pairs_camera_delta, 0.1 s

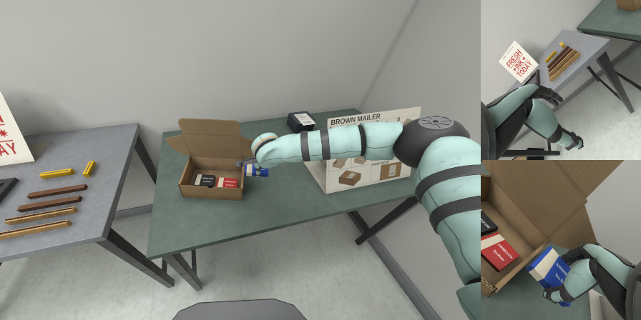R 63 33 630, 0 71 70, 4 -70 71, 52, tips 13 10 104, 18 75 107, 4 73 105. L -574 327 284, 0 71 71, 39 65 -65, 70, tips 12 2 105, 18 -80 105, 4 -81 105. Base. Head -2 39. Camera 595, 1 -71 -71

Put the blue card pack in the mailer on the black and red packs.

R: position x=-52 y=-2 z=+5 rotation rx=+0.5 ry=+0.0 rz=+0.6 grip=-15 thumb thumb_x=-1 thumb_y=+16 thumb_z=-2 index index_x=+0 index_y=-2 index_z=+0 middle middle_x=+1 middle_y=-14 middle_z=-2 | L: position x=+0 y=+0 z=+0 grip=+1 thumb thumb_x=+0 thumb_y=+0 thumb_z=+0 index index_x=+0 index_y=+0 index_z=+0 middle middle_x=+0 middle_y=+0 middle_z=+0 | base forward=+0 left=+0 turn_left=+0.0
